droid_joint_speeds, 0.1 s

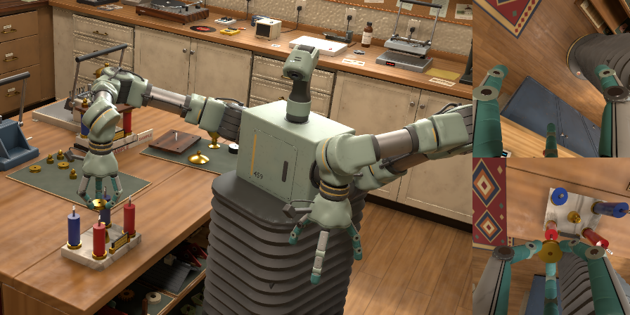R joints 109 46 -101 103 -113 109 20, 488 -249 202, 1 -2 -100, -100 -1 -1, 32, tips 0 -24 146, 20 11 146, -22 12 146. L joints -2 130 12 122 -78 90 -84, 327 364 302, 0 0 -100, 0 -100 0, 142, tips 0 82 147, 71 -41 147, -71 -41 147. Torso joints 305. Base. Camera 1268 1001 1019, -65 -64 -41, -73 68 9

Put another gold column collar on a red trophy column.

[-0.08, 0.01, 0.00, 0.03, -0.03, -0.07, 0.06, 0.88, 0.000, 0.000, 0.000, 0.000, 0.000, 0.000, 0.000, 0.000, 0.000, 0.00, 0.00, 0.00, 0.00, 0.00, 0.00, 0.00, 0.00, 0.000, 0.000, 0.000, 0.000, 0.000, 0.000, 0.000, 0.000, 0.000, 0.000, 0.000, 0.000, 0.00]
